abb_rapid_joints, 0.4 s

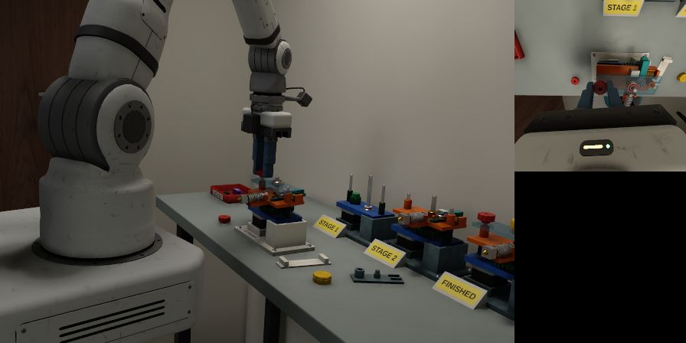R joints -21 23 118 0 40 27, 482 165 130, -1 0 -100, -11 -99 0, 24. Torso joints 471. Base. Camera -233 -660 349, 63 75 -20, 77 -64 5
MoveAbsJ [-21.2,22.8,117.7,0.4,39.8,27.1], vmax, fine, tool0;
g_MoveTo 23.9;
Set_torso [471.1];
Set_base [0.0,0.0,0.0];

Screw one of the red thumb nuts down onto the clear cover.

MoveAbsJ [-21.3,22.9,117.7,0.0,40.0,84.0], vmax, fine, tool0;
g_MoveTo 0.0;
